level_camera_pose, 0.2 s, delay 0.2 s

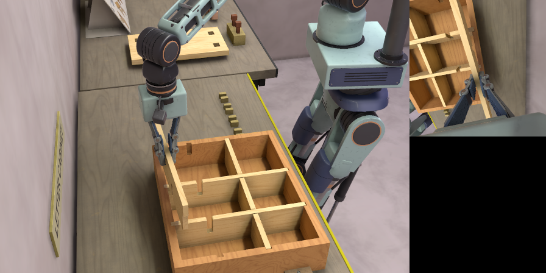R -97 742 915, 0 100 1, -96 0 -26, 11. Base. Camera 920, -1 60 80, 100 1 0
R476685479500600501404500474011 B500500500

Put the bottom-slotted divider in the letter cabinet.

R495687469504600501402504480000
